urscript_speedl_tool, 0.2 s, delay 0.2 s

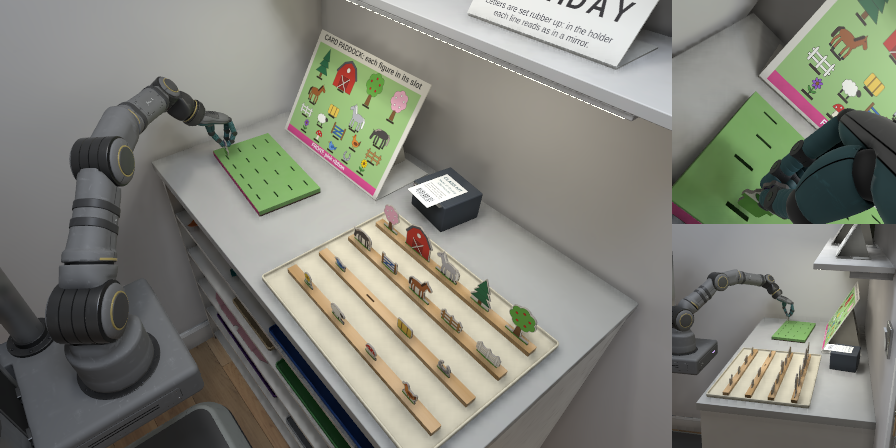R -307 704 1083, 8 100 5, 88 -9 46, 0, tips 12 33 104, 17 43 106, 4 46 105. Base. Camera 769, -1 68 73, 100 1 0

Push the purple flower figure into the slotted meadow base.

speedl(in_tool([0.006, -0.001, 0.020, 0.01, 0.13, -0.01]), a=5)
rq_move(255)
set_thumb([0.000, 0.000, 0.000])
set_index([0.000, 0.000, 0.000])
set_middle([0.000, 0.000, 0.000])
set_base([0.000, 0.000, 0.00])
